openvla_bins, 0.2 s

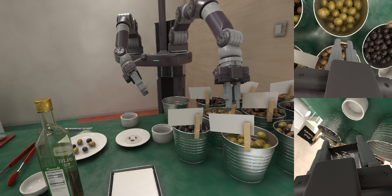R -15 -35 714, 51 79 -35, 18 29 94, 55. L 281 22 526, -1 99 -10, -99 1 10, 12. Camera 376, -7 -95 -29

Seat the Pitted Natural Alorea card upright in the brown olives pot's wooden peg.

128 128 128 128 128 128 145 128 127 127 128 128 128 0
